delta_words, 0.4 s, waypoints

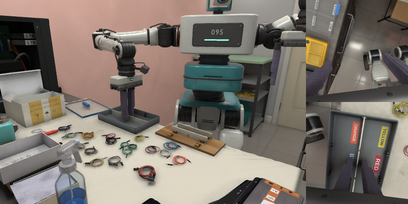R -101 307 772, 0 100 0, -64 0 -77, 22. L 489 150 685, 0 100 0, -97 0 24, 128. Camera 331, 0 31 95, 100 0 0

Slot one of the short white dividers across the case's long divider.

R right 16 up 27 near 11 tipaway 0 L right 0
